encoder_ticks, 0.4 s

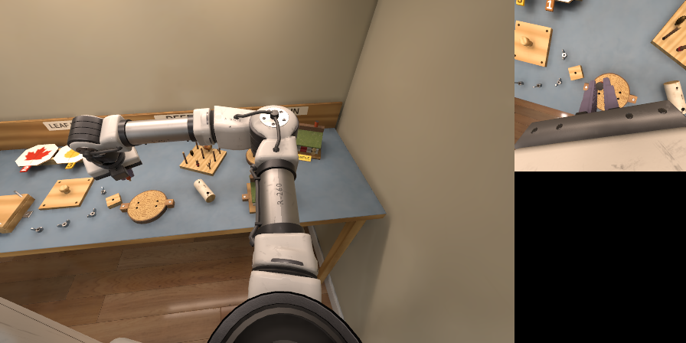R joints -10 98 -90 103 -105 77 66, 544 515 137, 28 33 -90, 76 -65 -1, 13. Torso joints 671. Base. Camera 247 23 603, 66 20 -73, 29 -96 0
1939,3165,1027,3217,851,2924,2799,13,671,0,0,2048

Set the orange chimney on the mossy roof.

2103,3190,1065,3349,876,2958,2866,7,671,0,0,2048
